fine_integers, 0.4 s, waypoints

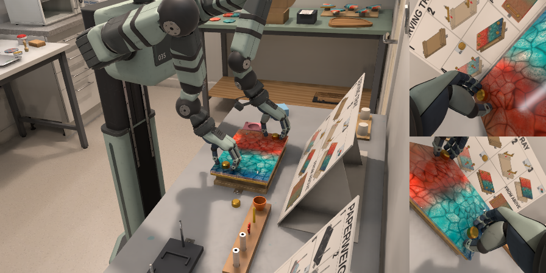R 379 -97 66, -1 -1 -100, 97 23 -1, 36, tips 13 15 105, 18 64 106, 4 64 105, -10 64 102. L 432 113 67, -1 0 -100, -97 -23 1, 37, tips 12 -14 104, 18 -64 105, 4 -63 106, -10 -64 102. Base. Camera 903 -893 700, -52 70 -49, 82 56 -7
37946,-9733,6633,19502,24611,-165,3616,1273,1521,10467,1760,6380,10554,365,6413,10539,-1016,6403,10197,43224,11298,6721,24512,-19489,-157,3674,1244,-1439,10414,1771,-6397,10516,358,-6348,10557,-1038,-6375,10237,0,0,0

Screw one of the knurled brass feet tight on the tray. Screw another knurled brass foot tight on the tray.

37922,-9847,6639,13595,28409,-191,3639,1239,1459,10499,1761,6418,10551,367,6416,10561,-1014,6408,10193,43231,11217,6724,28217,-13630,-246,3722,1240,-1450,10415,1769,-6391,10518,360,-6355,10553,-1036,-6349,10232,-13,-13,-2
